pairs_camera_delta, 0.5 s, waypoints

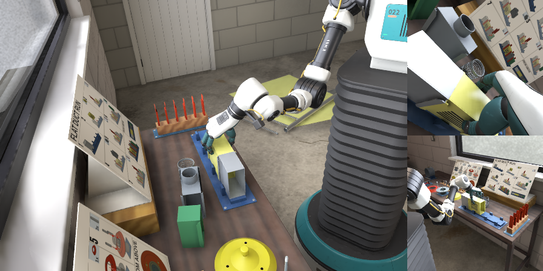R 54 39 1067, 4 67 75, -96 24 -16, 48, tips 14 14 124, 24 77 125, 6 77 125, -10 42 56, -22 42 51. Base. Camera 1521, -10 -82 -56

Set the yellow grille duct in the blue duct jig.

position x=+0 y=+1 z=+0 rotation rx=-0.1 ry=+0.0 rz=+0.0 grip=+22 thumb thumb_x=+1 thumb_y=-10 thumb_z=+0 index index_x=+0 index_y=+12 index_z=+0 middle middle_x=+0 middle_y=+12 middle_z=+0 ring ring_x=+0 ring_y=-3 ring_z=+3 little little_x=+1 little_y=-3 little_z=+3 | base forward=+0 left=+0 turn_left=+0.0
